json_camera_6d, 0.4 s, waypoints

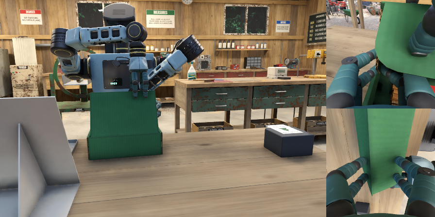R -88 -55 919, 3 99 10, -21 -10 97, 49, tips 18 -32 131, 19 33 131, -19 33 131, -19 -33 131. L -37 17 938, 36 38 -85, -93 4 -37, 0, tips 18 6 130, 19 -6 130, -19 -7 130, -19 6 130. Base. Camera 334, -1 -98 -20
{"right": {"position": [-0.088, -0.055, 0.919], "rotation": [-0.977, 0.050, -0.206, -0.210, -0.095, 0.973], "gripper": 0.049, "thumb": [0.018, -0.032, 0.131], "index": [0.019, 0.033, 0.131], "middle": [-0.019, 0.033, 0.131], "ring": [-0.019, -0.033, 0.131]}, "left": {"position": [-0.037, 0.017, 0.938], "rotation": [0.104, -0.923, -0.371, -0.928, 0.044, -0.370], "gripper": 0.000, "thumb": [0.018, 0.006, 0.130], "index": [0.019, -0.006, 0.130], "middle": [-0.019, -0.007, 0.130], "ring": [-0.019, 0.006, 0.130]}, "base": [0.000, 0.000, 0.000]}

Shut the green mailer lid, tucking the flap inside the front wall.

{"right": {"position": [-0.091, -0.078, 0.924], "rotation": [-0.977, 0.054, -0.206, -0.207, -0.019, 0.978], "gripper": 0.050, "thumb": [0.018, -0.031, 0.131], "index": [0.019, 0.035, 0.132], "middle": [-0.019, 0.031, 0.131], "ring": [-0.019, -0.031, 0.130]}, "left": {"position": [-0.037, 0.017, 0.939], "rotation": [0.104, -0.923, -0.370, -0.927, 0.044, -0.371], "gripper": 0.000, "thumb": [0.018, -0.015, 0.118], "index": [0.019, 0.027, 0.104], "middle": [-0.018, 0.026, 0.107], "ring": [-0.019, -0.028, 0.106]}, "base": [0.000, 0.000, 0.000]}
